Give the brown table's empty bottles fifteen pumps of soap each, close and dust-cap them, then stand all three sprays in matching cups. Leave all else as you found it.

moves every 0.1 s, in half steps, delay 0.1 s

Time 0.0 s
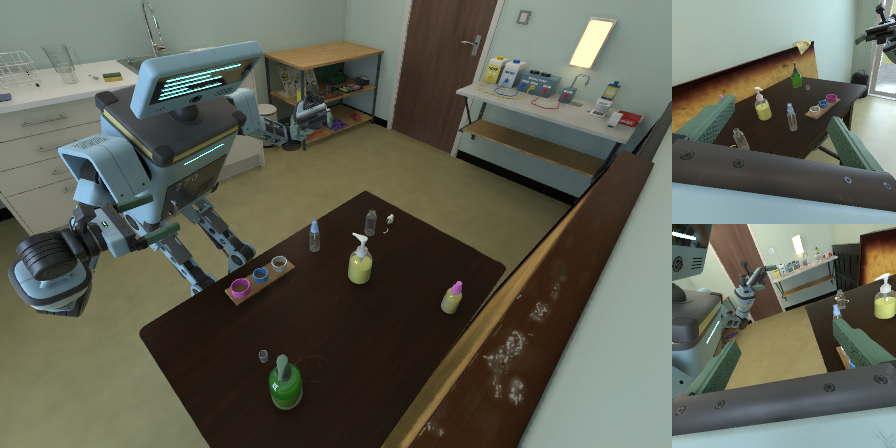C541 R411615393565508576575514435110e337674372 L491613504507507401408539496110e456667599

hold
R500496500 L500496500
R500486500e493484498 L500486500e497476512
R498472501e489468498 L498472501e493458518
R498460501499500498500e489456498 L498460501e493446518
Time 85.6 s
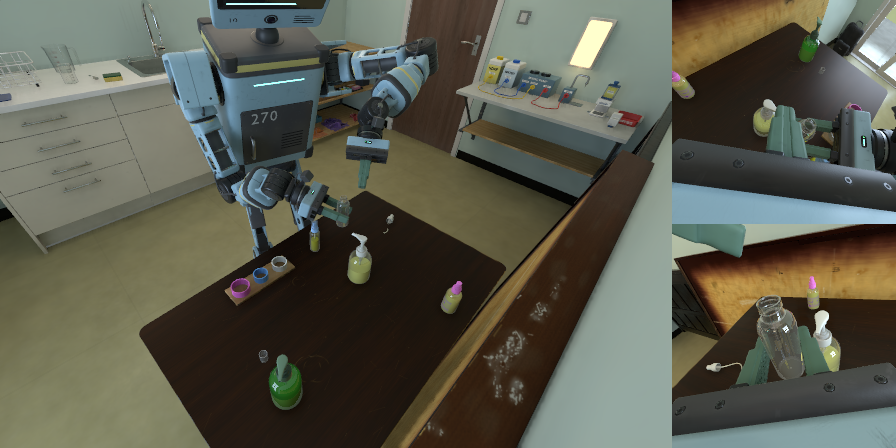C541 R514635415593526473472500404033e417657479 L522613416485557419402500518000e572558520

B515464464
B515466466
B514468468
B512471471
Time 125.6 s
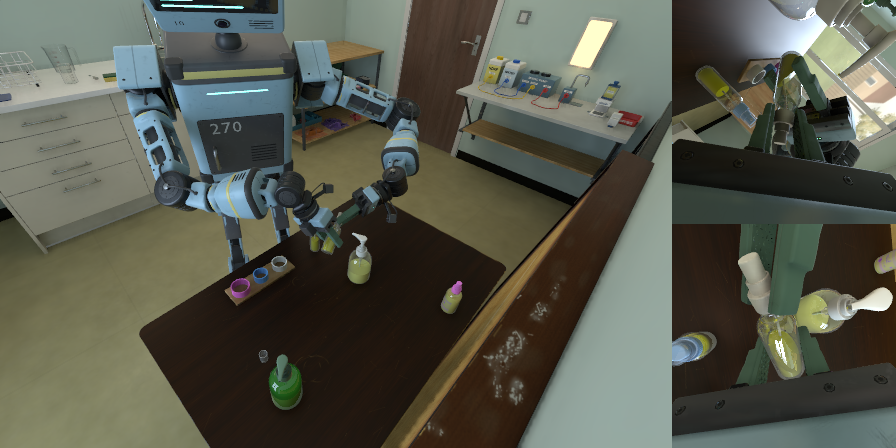C541 R512656413555584501568456441033e406623423 L513646422422536449499418443022e567604523

L501506502500504503500
L500506500501506504500
L500504497501508504500
L496502495500510507500
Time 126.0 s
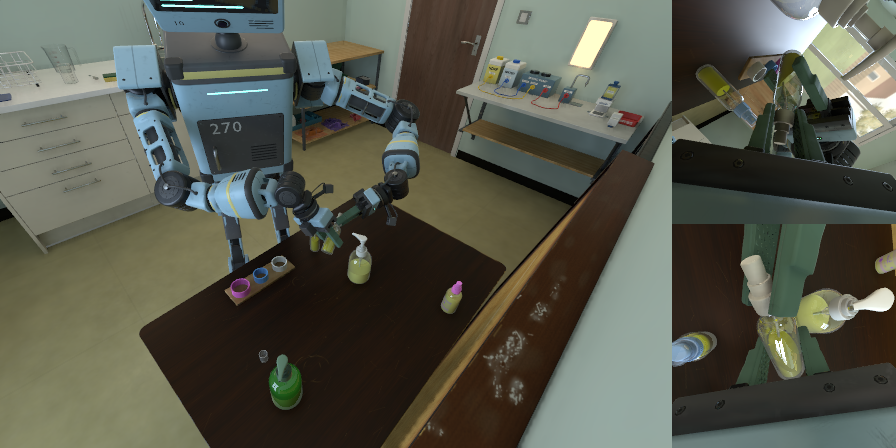C541 R512656413555584501568456441033e406623423 L512647422419534452499418443022e567606522

L495504494500512507500
L496504495501510504500
L497502500
hold
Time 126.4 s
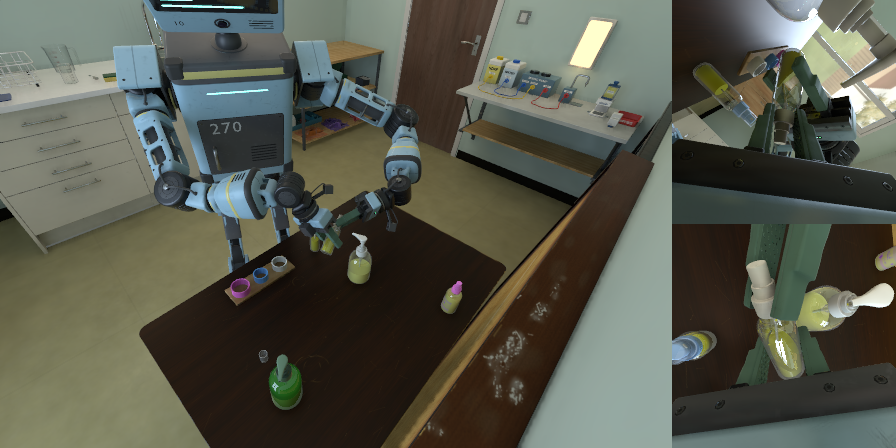C541 R511656413554584501568457440033e406623423 L512647421415531457499418443022e566608519

hold
hold
L497502500501502502514
hold
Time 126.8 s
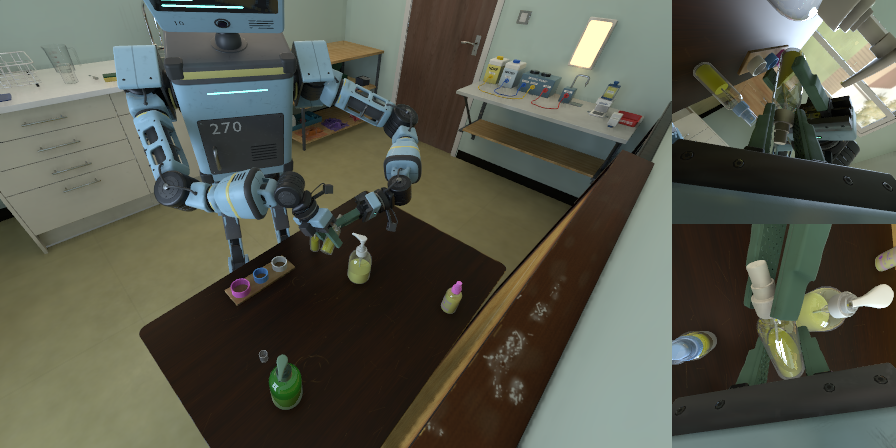C541 R512656413555584501568456441033e406623423 L512647421415531457499418443031e566608519

hold
hold
hold
L501498502503482498500
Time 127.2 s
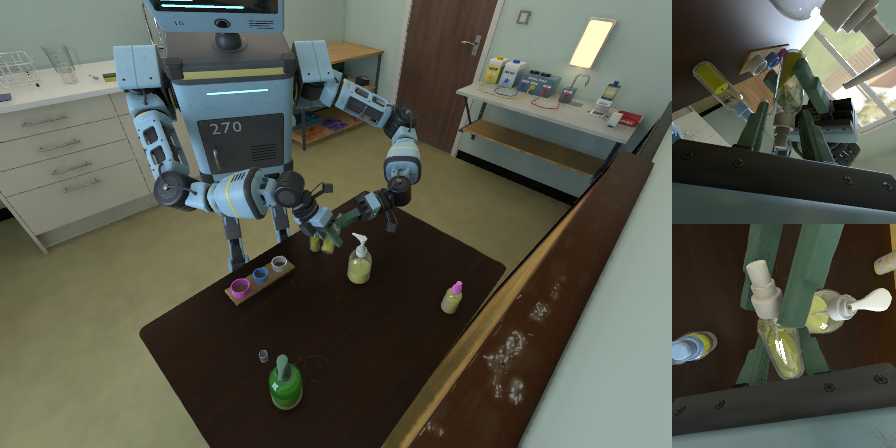C541 R512656413555583502568456442033e406623423 L512647421415530458499418443036e565608518

L504498502510454493500
L504496505512448493500
L502496503510462497500
L502500499510472500500
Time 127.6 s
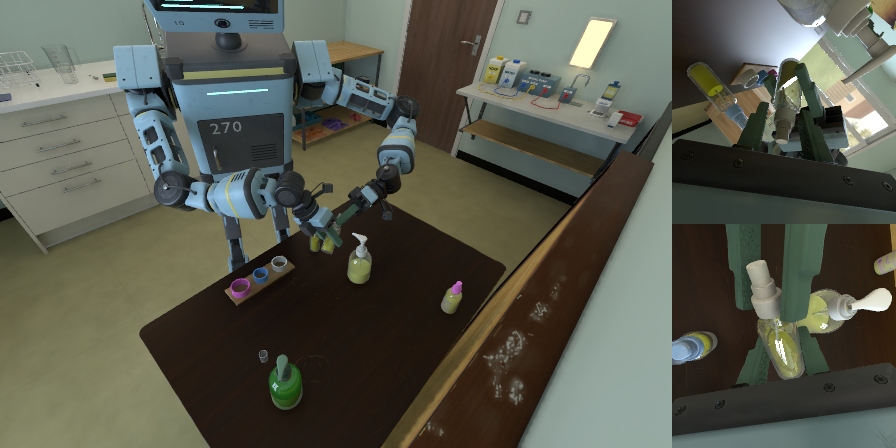C541 R511656414555583502568456442033e406623423 L512646422433537436515422439036e568602528

L500502497510474500500
L502502499512474499500
L500500500510476500500
L497500500508482501500
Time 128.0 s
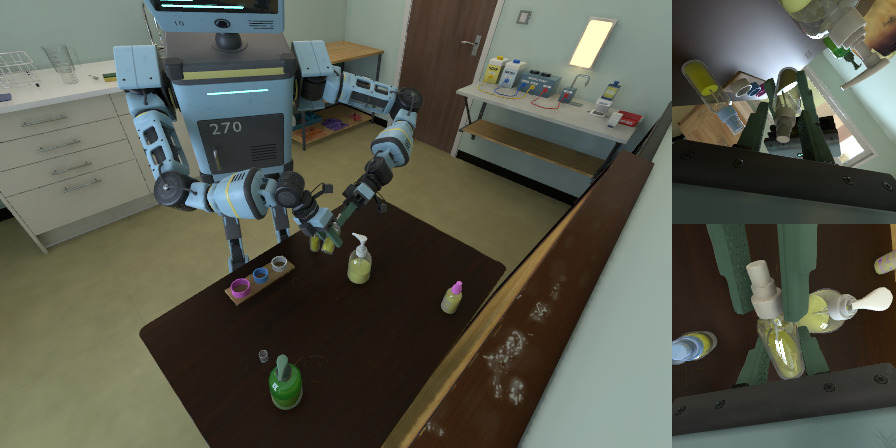C541 R511656414555583502568456441033e406623423 L512647421446543427527427437036e570594527

L497500500507488502500
L501500502507490502500
L500498503507492502500
L498500501506492501500
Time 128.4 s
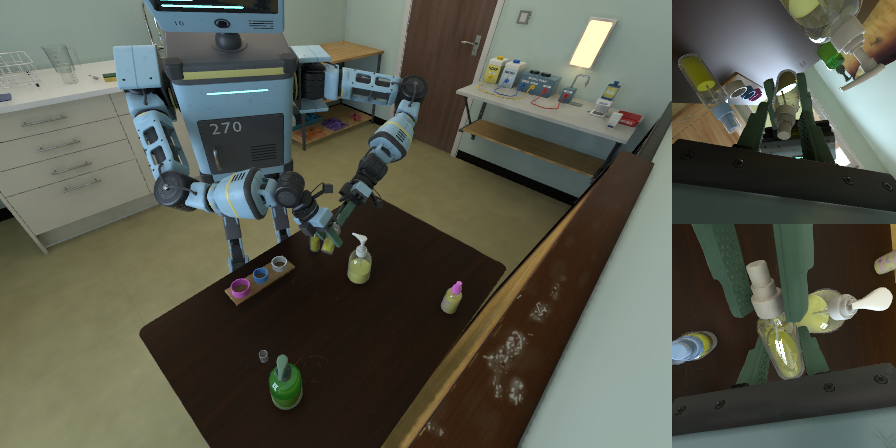C541 R512656413555583502568456441033e406623423 L512646421451545425533430437036e571582521

L503504500507490500500
L506502501507488500500e496460474
L504502502507490500500
L501504502507490500500
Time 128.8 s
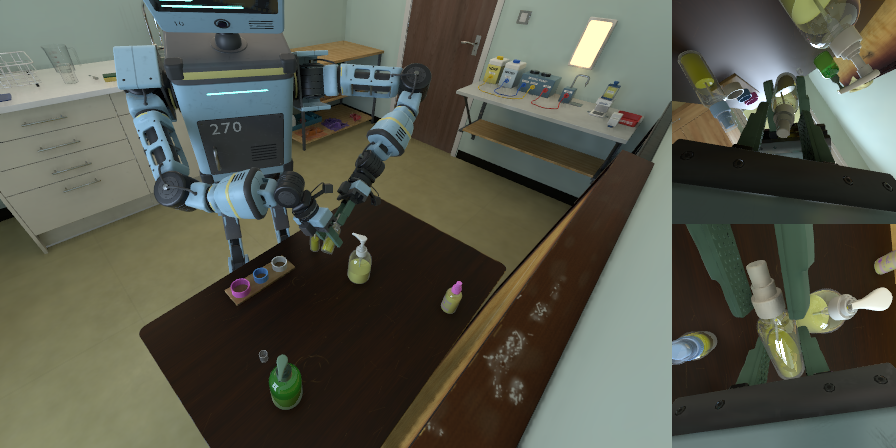C541 R511656414555583502568456441033e406623423 L512646422457548424538433436036e570574515

L502500499506490501500e496484488
L502500499506490501500e498494494
L501500502506490501500e498492494
L498502501506492501500e499496496
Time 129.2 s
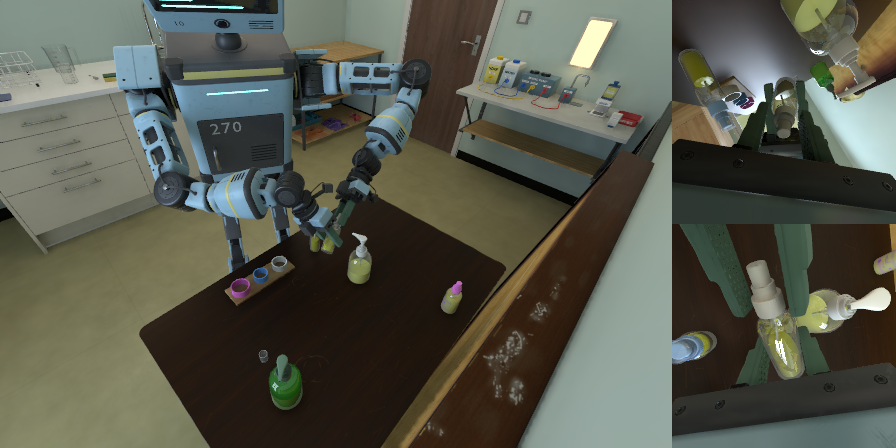C541 R511656414555584502568456441033e406623423 L513647422463551423544436437036e570571513

L500498500506492501500e498498497
L501502502506492501479
hold
hold
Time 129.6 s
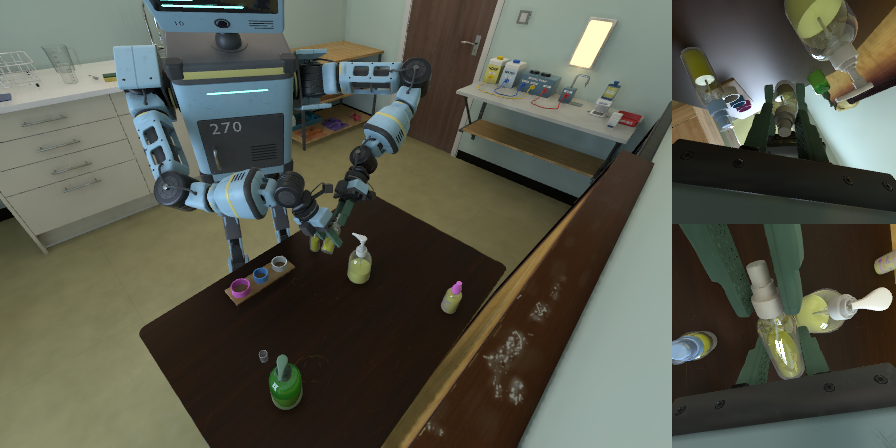C541 R511656414555583502568456442033e406623423 L513646422467553422547438437022e569570512

L498502501
hold
L498502501500500500492
hold
